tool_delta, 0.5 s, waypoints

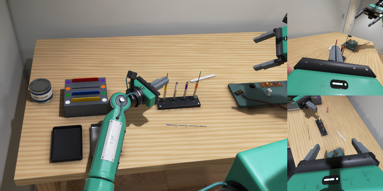R 435 611 867, -65 68 33, 15 -31 94, 110. L 122 732 836, 76 0 64, 64 0 -76, 1. Camera 864, 4 70 72, 100 -6 0

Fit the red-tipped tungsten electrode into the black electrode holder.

R500500500500500500500 L499500494500500500517
